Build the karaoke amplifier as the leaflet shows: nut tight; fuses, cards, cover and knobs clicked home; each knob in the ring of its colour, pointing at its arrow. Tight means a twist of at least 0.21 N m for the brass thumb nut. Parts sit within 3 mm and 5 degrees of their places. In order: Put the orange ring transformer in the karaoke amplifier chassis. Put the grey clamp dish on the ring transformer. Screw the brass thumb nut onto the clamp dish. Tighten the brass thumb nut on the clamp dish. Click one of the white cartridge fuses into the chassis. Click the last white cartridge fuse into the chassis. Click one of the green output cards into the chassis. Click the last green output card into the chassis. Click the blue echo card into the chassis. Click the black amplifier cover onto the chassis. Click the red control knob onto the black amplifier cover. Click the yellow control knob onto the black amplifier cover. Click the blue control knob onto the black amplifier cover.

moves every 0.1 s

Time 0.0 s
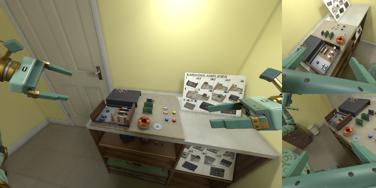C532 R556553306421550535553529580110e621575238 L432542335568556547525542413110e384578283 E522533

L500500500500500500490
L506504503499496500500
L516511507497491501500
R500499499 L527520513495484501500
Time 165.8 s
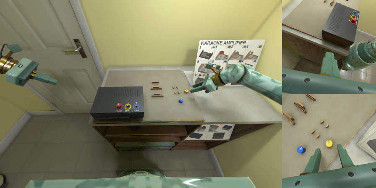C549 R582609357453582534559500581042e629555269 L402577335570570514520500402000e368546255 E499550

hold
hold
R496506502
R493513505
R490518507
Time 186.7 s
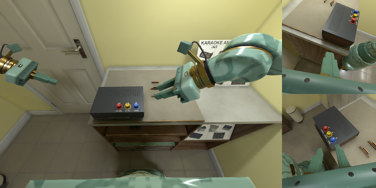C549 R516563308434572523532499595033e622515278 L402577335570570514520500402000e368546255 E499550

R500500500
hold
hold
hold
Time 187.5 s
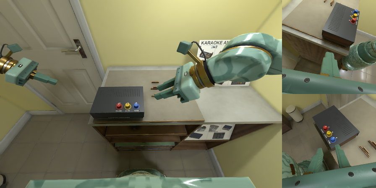C549 R516563309434572523533499595033e622515278 L402577335570570514520500402000e368546255 E499550

done
